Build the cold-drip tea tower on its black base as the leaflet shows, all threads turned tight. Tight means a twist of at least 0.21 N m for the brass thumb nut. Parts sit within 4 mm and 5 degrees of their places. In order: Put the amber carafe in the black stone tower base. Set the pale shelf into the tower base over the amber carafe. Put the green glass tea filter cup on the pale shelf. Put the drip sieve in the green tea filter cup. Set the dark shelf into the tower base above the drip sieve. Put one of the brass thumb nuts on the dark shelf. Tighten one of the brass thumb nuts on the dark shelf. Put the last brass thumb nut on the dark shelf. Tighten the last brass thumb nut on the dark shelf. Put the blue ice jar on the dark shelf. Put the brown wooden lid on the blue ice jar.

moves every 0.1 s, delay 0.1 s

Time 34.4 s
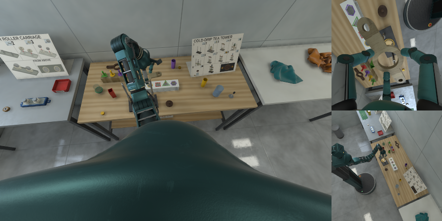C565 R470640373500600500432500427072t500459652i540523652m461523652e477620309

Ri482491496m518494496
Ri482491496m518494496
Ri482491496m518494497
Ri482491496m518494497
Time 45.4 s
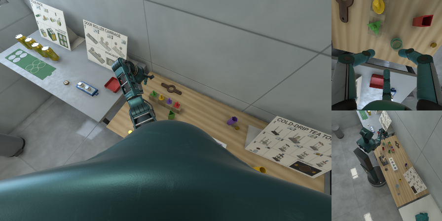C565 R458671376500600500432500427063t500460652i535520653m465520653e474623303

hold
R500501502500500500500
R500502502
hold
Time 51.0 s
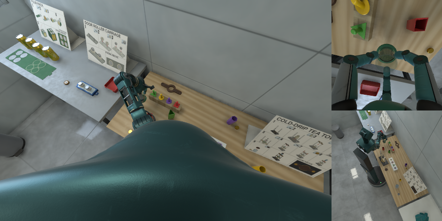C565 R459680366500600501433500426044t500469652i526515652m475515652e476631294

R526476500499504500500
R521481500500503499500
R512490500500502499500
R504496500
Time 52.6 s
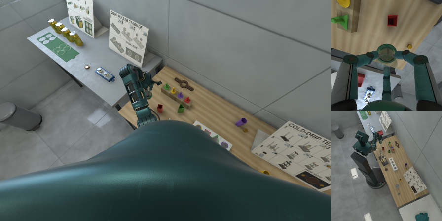C565 R469671366500600500429500430044t500469652i526515652m475515652e482632297

R500499498i484489494 B453495580
Ri484489493 B450495582
R500499499i484489493 B447494584
Ri484489493 B445494587
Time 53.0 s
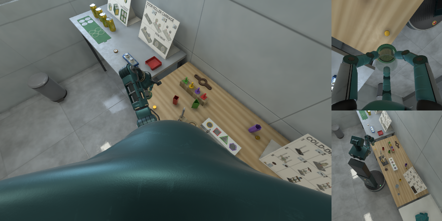C565 R469671366500600500429500430044t500469652i526515652m475515652e483632298

Ri484489493 B444494586
Ri484489493 B443494585
Ri484489493 B443493585
Ri484489493 B444494583
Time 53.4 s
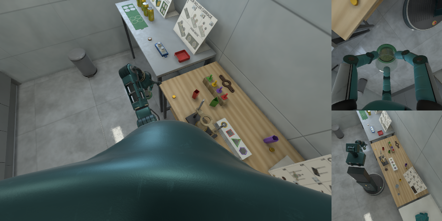C565 R469671366500600500429500430044t500469652i526515652m475515652e483632298

Ri484489493 B445494578
Ri484489493 B447494575
Ri484489493 B450495572
Ri484489493 B453495567
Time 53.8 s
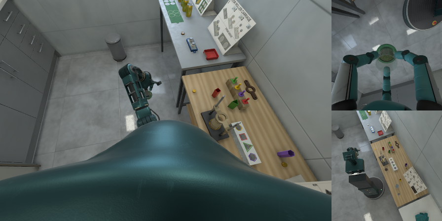C565 R469670366500600500429501430044t500469652i526515652m475515652e483632298

Ri484489493 B456496563
Ri484489493 B461496556
R502500501i484489493 B465497549
Ri484489493m515491494 B469497542
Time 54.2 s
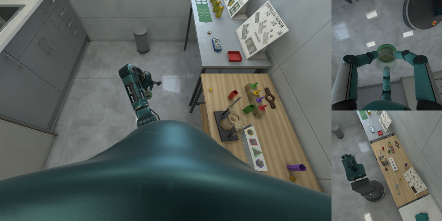C564 R469670366500600501429501430044t500469652i526515652m475515652e482632298

Ri484489493m515491494 B474498533
Ri484488493m515491494 B480498524
Ri484488493m515491494 B486498516
R502501502i484488493m515491494 B492498510
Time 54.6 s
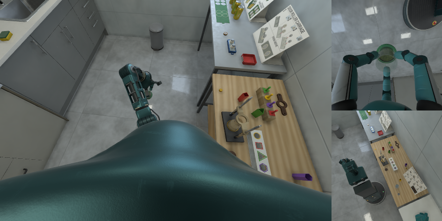C564 R469670366500600501429501430044t500469652i526515652m475515652e481632297

Ri484488493m515491494 B497498502
Ri484488493m515491494 B500498495
Ri484488493m515491494 B501498486
Ri484488493m515491494 B500498476
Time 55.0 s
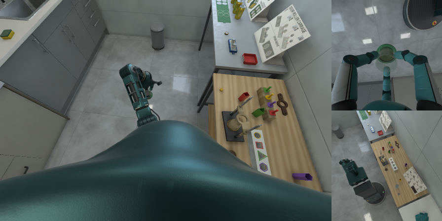C565 R469671366500600500429500430044t500469652i526515652m475515652e481632295

R501499500i484488493m515491494 B500498465
Ri484488493m515491494 B500498454
Ri484488493m515491494 B500498445
R501500500i484488493m515491494 B499498439
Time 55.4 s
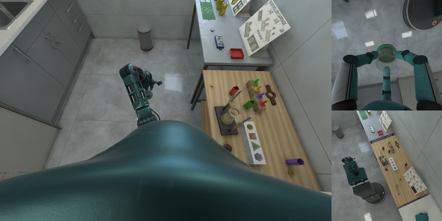C565 R469670366500600500429500430044t500469652i526515652m475515652e480632295

R501500500i485488493m515491494 B499498431
Ri485488493m515491494 B500498425
R501499500500501500500i485488493m515491494 B500498421
Ri485488493m515491494 B499498419
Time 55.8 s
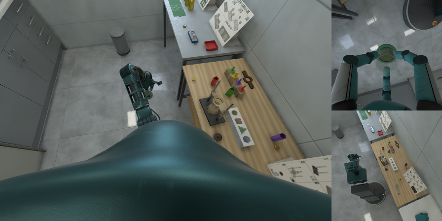C565 R470670366500600500429500430044t500469652i526515652m475515652e479632294

R501500500i485488493m515491494 B499498417
Ri485488493m515491494 B499498416
Ri485488493m515491494 B499498419
Ri485488493m515491494 B499498423
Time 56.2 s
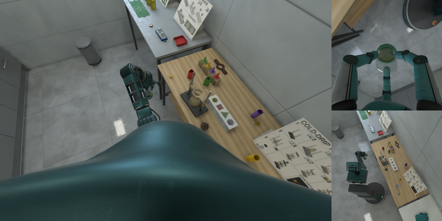C565 R470671366500600500428500431044t500469652i526515652m475515652e479632295

Ri485488493m515491494 B500498427
Ri485488493m515491494 B500498433
Ri485488493m515491494 B499498440
R499499500i485488493m515491494 B499498448
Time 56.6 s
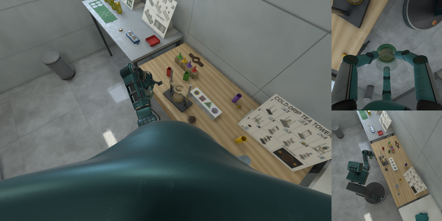C565 R470671366500600500428500431044t500469652i526515652m475515652e480632295

Ri485488493m515491494 B499498456
R499499499i485488493m515491494 B499498466
Ri485487492m515491494 B499498477
R499500500i485487492m515491494 B500498487
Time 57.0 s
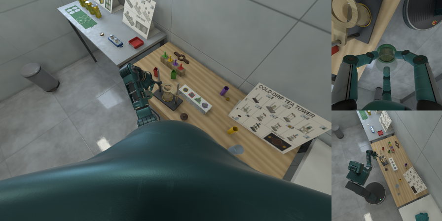C565 R469670366500600500428500431044t500469652i526515652m475515652e480632295

R498500500500499500500i485487493m515491494
Ri485488493m515491494
Ri485488493m515491494
Ri485488493m515491494
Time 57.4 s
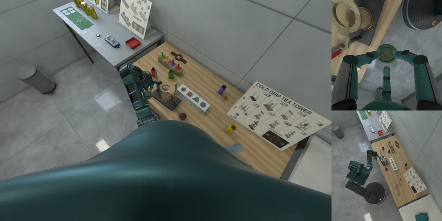C565 R469670366500600500429500430044t500469652i526515652m475515652e481632295

Ri485487493m515491494
Ri485487493m515490494
Ri485487493m515490494
Ri485487493m515490494
Ri485487493m515490494
Ri485487493m515490494
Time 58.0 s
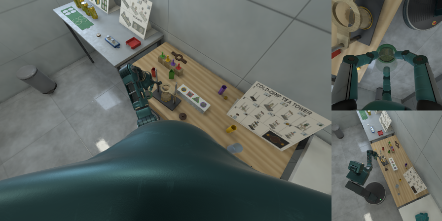C565 R469670366500600500429500430044t500469652i526515652m475515652e481632295

R502499500i485487493m515490494 B500500500
R509494503i485487493m515490494
R517487507500499500500i485487493m515490494
R524482511i485487493m515490494
R529478514500499500500i485487493m515490494
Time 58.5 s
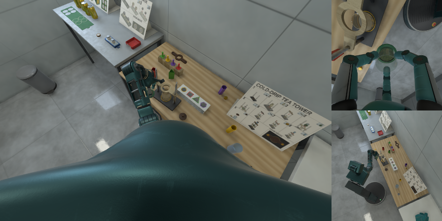C565 R474667368500600500429500429044t500469652i526515652m475515652e482632296

R532475516i486487493m515490494
R534474517500499500500i486487493m515490494
R535473517i486487493m515490494
R534474517i486487493m515490494
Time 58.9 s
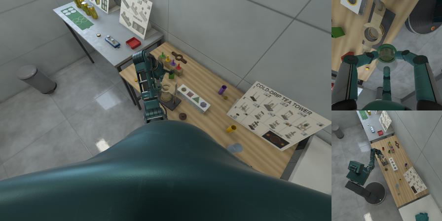C565 R488657375500600500430500428044t500469652i526515652m475515652e487628303

R530476516i486487493m515490494
R526479515i486487493m515490494
R521483512i486487493m515490494
R516487509i486487493m515490494
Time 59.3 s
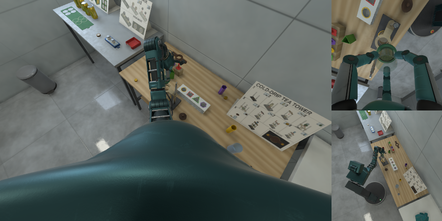C565 R500647381500600500430500428044t500469652i526515652m475515652e493622310

R509492505i486487493m514490494
R503497502500499500500i486487493m514490493
Ri486487493m514490493
Ri486487493m514490494
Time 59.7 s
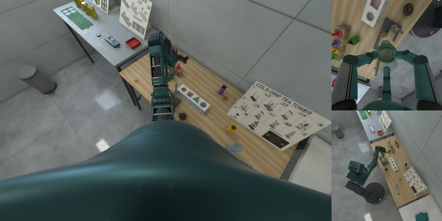C565 R503645383500600500431500428044t500469652i526515652m475515652e495619313

Ri486487493m514490494
Rt500514495i486487493m514490494
Ri486487493m514490494
Ri486487493m514490494
Ri486487493m514490494
Ri486487493m514490494
R499501500i486487493m514490494
R493509503i486487493m514490494
R488519505i486487493m514490494
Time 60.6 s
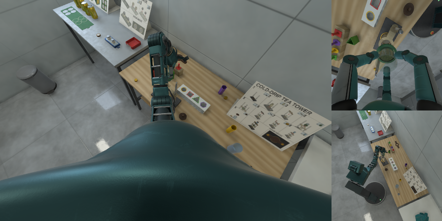C565 R503645383500600500431500428044t500469652i526515652m475515652e495619313

R490530504i486487493m514490494
R495538502i486487493m514490494
R499538500i486487493m514490494
R501532500i486487493m514490494
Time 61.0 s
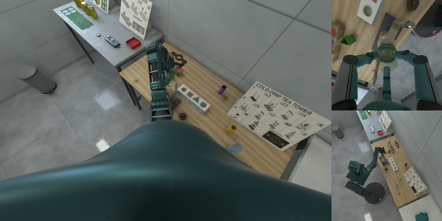C565 R499659385500600500431500428044t500469652i526515652m475515652e494622310

R501524499i486487493m514490494
R501518500i486487493m514490494
R500514500i486487493m514490494
R500512500i486487493m514490494
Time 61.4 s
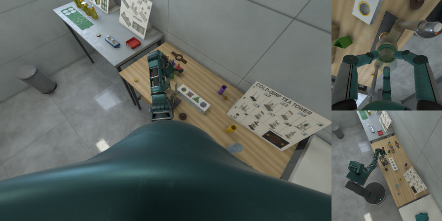C565 R500668385500600500431500428044t500469652i526515652m475515652e494624308

R500510500i486487493m514490494
R500510500i486487493m514490494
R500511499i486487493m514490494
R500510500i486486493m514490494
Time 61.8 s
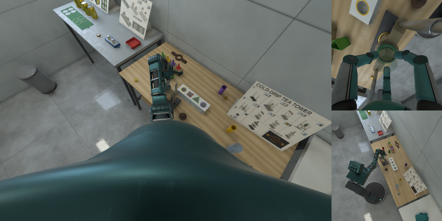C565 R500673385500600500431500428044t500469652i526515652m475515652e494625307

R500506500i486486493m514490494
R500502500i486486493m514490494
Ri486486493m514490494
Ri486486493m514490494
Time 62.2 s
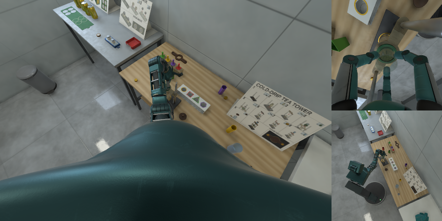C565 R500675385500600500431500428044t500469652i526515652m475515652e494625307

Ri486486493m514490494
Ri486486493m514490494
Rt500511496i489490495m510493496
Rt500504499i496496499m504497499
Rt500499500i501500500m499500500
R500501500t500499500
Rt500498500i501501500m499501500
Rt500498500i502501500m498501500
Rt500495500i505503500m494504500
Ri505503500
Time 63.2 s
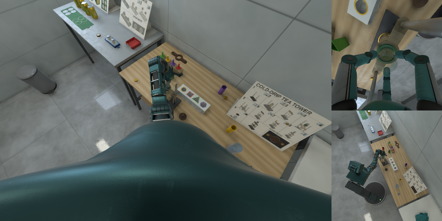C565 R500676385500600500431500428050t500466652i529517653m472516653e494625307

hold
hold
hold
hold
R500492500
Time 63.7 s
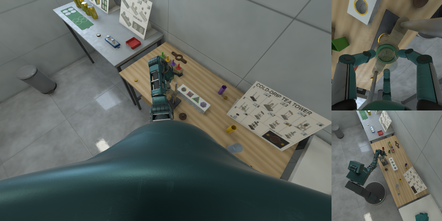C565 R500676385500600500431500428060t500462652i533519653m467519653e494626307

R500483500
R500474500
R500469499t500502500i497498500m503498500
R502461498500499500500t500508500i493496500m508496500
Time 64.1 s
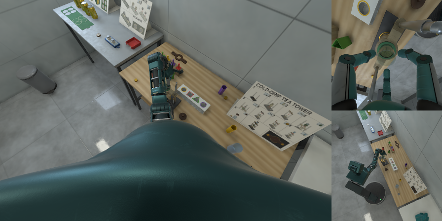C565 R500668385500600500431500428060t500462652i533519653m467519653e494625307

R505455495499498500500t500511500i489494500m511494500
R512454487499498500500t500511500i489494500m511494500
R519458478t500501500i497498499m503498499
R527468470500502500500t500506499i492496497m508495497
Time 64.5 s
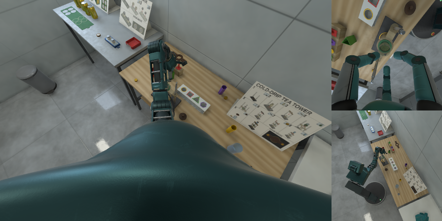C565 R503649381500600500432500426035t500474652i523513653m478513653e495623309

R532478464499504500500t500504500i497498500m503499500
R535488461499506500500
R536494460499507500500t500501500i499499500m501499500
R538500460499508500500t500507497i491495496m509495496
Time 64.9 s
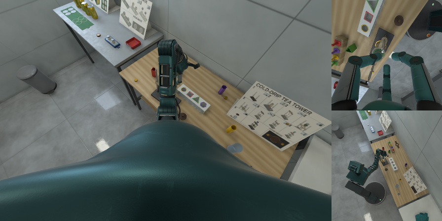C565 R516641366500600501428501431028t500477652i519511652m481511652e501627305

R538504460499509499500t500500501i500500501m499500500
R538507460499511499500t500499501
R537508460499512500500i505503502
R537510461499512500500m498501501
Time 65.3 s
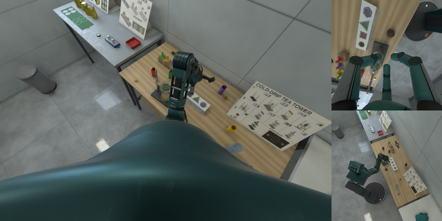C565 R532642349500600501419501441025t500478652i518510653m482510652e508633296

R537511462499513500500
R537513462499514500500
R537514462499515499500
R536514462499516499500
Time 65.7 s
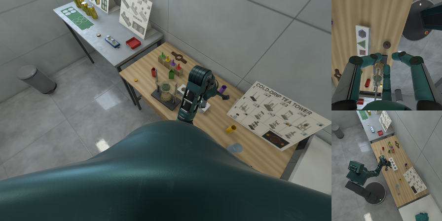C565 R547647333499600500409500458028t500478652i520511652m481511652e514638286

R536514462500516500500
R537515463500517500500
R537516463499517499500
R536517464499518499500
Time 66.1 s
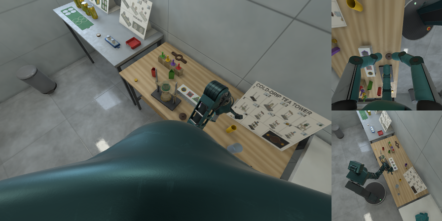C565 R563653317499600500402499481028t500478652i520511652m481511652e518641276

R536517465500518499500
R536518464500518499500
R536518464499518499500
R536519465499518500500
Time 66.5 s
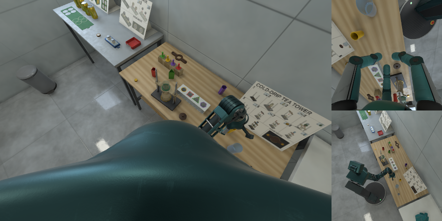C565 R578661301500600500400500508028t500478652i520511652m481511652e521643269

R536519465500518499500
R536519465500517499500
R536520465500517499500
R536520466499517499500
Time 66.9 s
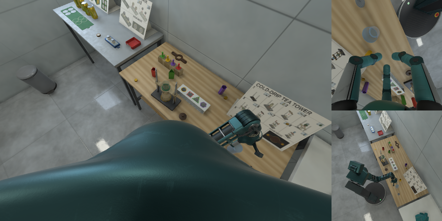C565 R593669286499600500406499533028t500478652i520511652m481511652e525643264

R536521466499517499500
R536521466500517499500
R535522467500516499500
R536523467499516499500
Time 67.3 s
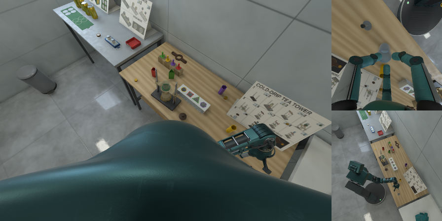C565 R608678272499600501417499555028t500478652i520511652m481511652e533640261

R535524468499515499500
R532524472500514499500
R527524476500512499500
R520522483500510499500
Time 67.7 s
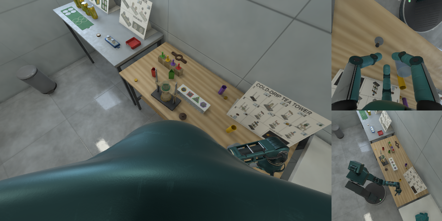C565 R622689259499600500430499572028t500478652i520511652m481511652e544635259

R513519489499507499500
R507512495
R503504499500501499500
hold
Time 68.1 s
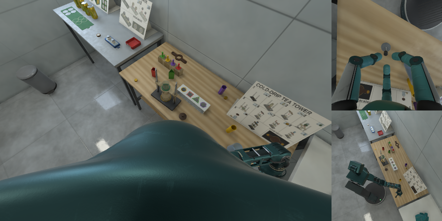C565 R627696254500600500437500577028t500478652i520511652m481511652e551630258

hold
hold
R502509502
R504518504
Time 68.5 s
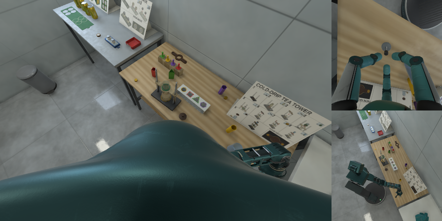C565 R627696254500600500437500578028t500478652i520511652m481511652e551630258

R503522503
R501520501
R501516500
R500512500
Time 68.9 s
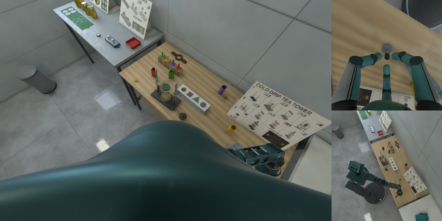C565 R628704255500600500437500577028t500478652i520511652m481511652e554627258

R500506500
R500503500
hold
hold
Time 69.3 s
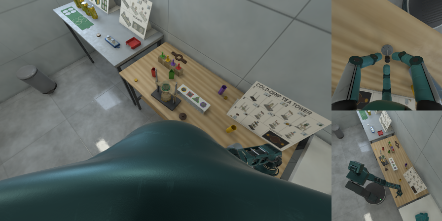C565 R629707255500600500437500577028t500478652i520511652m481511652e556626259

R499500500
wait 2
Rt500502500i498499500m502499500
Rt500504500i496498500m504498500
Rt500504500i496498500
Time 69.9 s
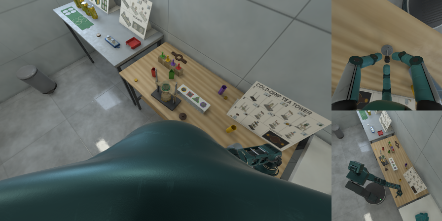C565 R628707255500600500437500577027t500478652i519511652m481511652e556626259

Rt500504500i496497500m504498500
Rt500504500i496497500m504498500
Rt500504500i496497500m504498500
Rt500504500i495497500m504498500
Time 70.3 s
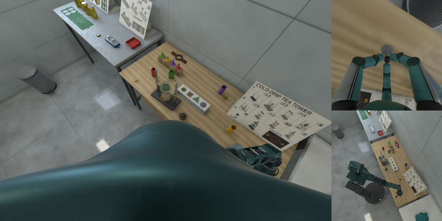C565 R628707255500600500437500577016t500484652i515508653m485508652e556626259

Rt500504500i495497500m504498500
Rt500499500i499500500m504497500
Rt500503498i494497496m505497497
Rt500508496i489494493m509495494
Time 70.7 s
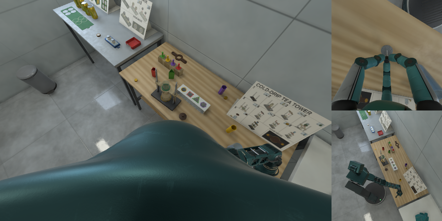C565 R629707255500600500437500577011t500486653i512507654m489507653e556626259

hold
hold
hold
R500492500
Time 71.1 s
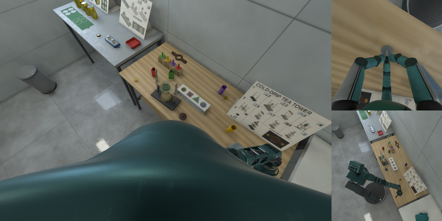C565 R628707255500600500437500577009t500487652i511506652m489506652e556626259

R500483500
R500474500
R499468502
R496462508500498501500i490494494m509495495
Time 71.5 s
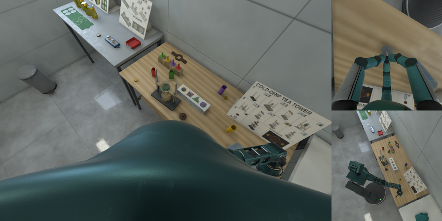C565 R628699255501600500437500578009t500487652i511506652m489506652e553628258

R493457516500496501500t500508496i488493493m510494494
R489457525500494500500t500510495i487492492m512493493
R485460532500492500500i487492492
R482465537500491501500i487492492
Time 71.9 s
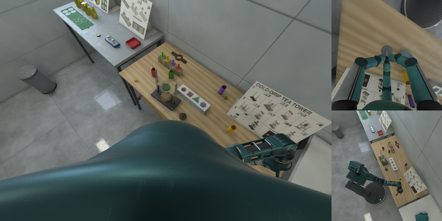C565 R625682263501600500432501573008t500487652i511506652m489506652e549631261

R481468540500490501500i487492492
R479471542500489501500i487492492
R477474543500488501500
R477477543500488501500
